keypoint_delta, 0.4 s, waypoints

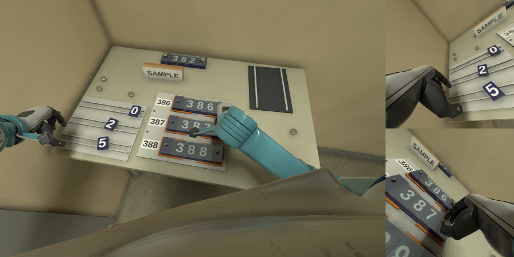R 90 510 280, 1 100 1, 17 -1 98, 16, tips 15 32 124, 21 62 125, 4 63 126. L -381 459 231, 0 100 0, 26 0 -97, 32, tips 15 -14 124, 15 -79 125, 7 -43 74. Base. Camera 556, 0 88 47, 100 0 0

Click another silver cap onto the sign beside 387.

R500501500503499515498500485t500504499i500499500m501497499 L500500500501500496499500504t500500500i500500500m500500500 B500500500
